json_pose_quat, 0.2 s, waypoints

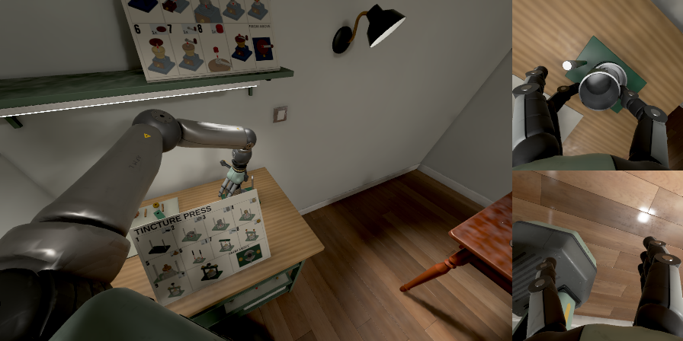R 67 -351 461, 9 -12 -99, -43 -90 7, 126, tips 0 -75 145, 23 74 147, 0 74 147, -23 74 147. L 641 329 975, 6 25 -97, 97 -26 0, 51, tips 0 38 145, 23 -79 145, 0 -31 146, -23 -89 140. Base. Head 20 41. Camera 133 30 1584, 71 26 -65, 35 -94 0
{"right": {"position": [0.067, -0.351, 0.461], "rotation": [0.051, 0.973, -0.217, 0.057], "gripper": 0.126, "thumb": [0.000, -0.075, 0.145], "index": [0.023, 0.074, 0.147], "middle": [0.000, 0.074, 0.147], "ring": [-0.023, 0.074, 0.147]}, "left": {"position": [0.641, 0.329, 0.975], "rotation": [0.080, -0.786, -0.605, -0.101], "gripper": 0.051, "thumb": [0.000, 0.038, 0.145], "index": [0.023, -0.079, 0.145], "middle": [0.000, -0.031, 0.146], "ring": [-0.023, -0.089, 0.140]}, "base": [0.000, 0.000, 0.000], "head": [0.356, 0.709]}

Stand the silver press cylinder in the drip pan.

{"left": {"position": [0.641, 0.330, 0.965], "rotation": [0.079, -0.786, -0.604, -0.103], "gripper": 0.036, "thumb": [0.000, 0.024, 0.142], "index": [0.023, -0.079, 0.144], "middle": [0.000, -0.011, 0.141]}}
